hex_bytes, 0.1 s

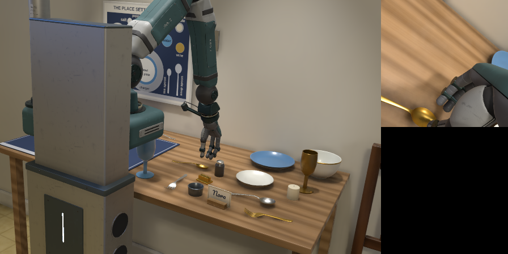R 90 530 1407, -21 94 -27, 62 35 71, 25, tips 15 27 125, 21 67 125, 4 67 125. Base. Camera 583, 2 29 96, 100 -6 0

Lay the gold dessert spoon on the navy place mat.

7FC8208847F581683EC167FF80C8008007F380D8007F4800800800800
